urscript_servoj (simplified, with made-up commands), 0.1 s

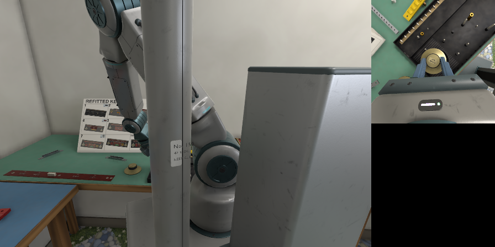R joints -71 30 -46 139 -25 22 115, 395 65 69, 23 -45 -87, -89 -45 -1, 36. Torso joints 490. Base. Camera -277 202 445, 90 -32 -30, -34 -94 1
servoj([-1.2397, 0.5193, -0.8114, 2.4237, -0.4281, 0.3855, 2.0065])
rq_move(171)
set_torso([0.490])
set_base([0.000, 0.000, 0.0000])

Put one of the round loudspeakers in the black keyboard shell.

servoj([-1.2202, 0.5526, -0.7959, 2.4301, -0.4145, 0.3479, 2.0125])
rq_move(193)
set_base([0.000, 0.000, 0.0003])
